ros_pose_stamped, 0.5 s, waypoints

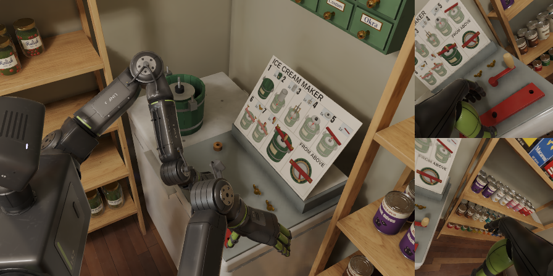R 523 -53 1112, 0 0 -100, 100 0 0, 96, tips 15 -12 123, 21 106 124, 4 106 125, -13 107 122, -28 104 102. L 443 199 924, 2 0 -100, -90 -43 -2, 65, tips 15 -6 124, 21 -87 125, 4 -86 126, -13 -87 122, -27 -89 109. Base. Camera 384 -481 1852, 5 72 -69, 100 -7 0
right_pose: {position: {x: 0.5230, y: -0.0527, z: 1.1121}, orientation: {x: -0.707, y: -0.707, z: 0.002, w: 0.001}}
right_gripper: {position: 0.0960}
right_thumb: {thumb_x: 0.0149, thumb_y: -0.0120, thumb_z: 0.1231}
right_index: {index_x: 0.0211, index_y: 0.1056, index_z: 0.1242}
right_middle: {middle_x: 0.0039, middle_y: 0.1063, middle_z: 0.1253}
right_ring: {ring_x: -0.0125, ring_y: 0.1067, ring_z: 0.1216}
right_little: {little_x: -0.0281, little_y: 0.1043, little_z: 0.1022}
left_pose: {position: {x: 0.4430, y: 0.1987, z: 0.9236}, orientation: {x: -0.845, y: 0.535, z: -0.005, w: 0.006}}
left_gripper: {position: 0.0652}
left_thumb: {thumb_x: 0.0145, thumb_y: -0.0064, thumb_z: 0.1245}
left_index: {index_x: 0.0212, index_y: -0.0867, index_z: 0.1254}
left_middle: {middle_x: 0.0039, middle_y: -0.0863, middle_z: 0.1255}
left_ring: {ring_x: -0.0127, ring_y: -0.0873, ring_z: 0.1217}
left_little: {little_x: -0.0272, little_y: -0.0890, little_z: 0.1093}
base: {forward: 0.0000, left: 0.0000, turn_left: 0.000}

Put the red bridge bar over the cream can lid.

right_pose: {position: {x: 0.5233, y: -0.0528, z: 1.1120}, orientation: {x: -0.707, y: -0.707, z: 0.002, w: 0.001}}
left_pose: {position: {x: 0.4395, y: 0.1977, z: 0.8771}, orientation: {x: -0.840, y: 0.543, z: -0.001, w: 0.003}}
left_gripper: {position: 0.0475}
left_thumb: {thumb_x: 0.0147, thumb_y: -0.0149, thumb_z: 0.1245}
left_index: {index_x: 0.0211, index_y: -0.0768, index_z: 0.1255}
left_middle: {middle_x: 0.0039, middle_y: -0.0765, middle_z: 0.1256}
left_ring: {ring_x: -0.0127, ring_y: -0.0774, ring_z: 0.1217}
left_little: {little_x: -0.0280, little_y: -0.0819, little_z: 0.1095}
base: {forward: -0.0001, left: -0.0001, turn_left: 0.000}
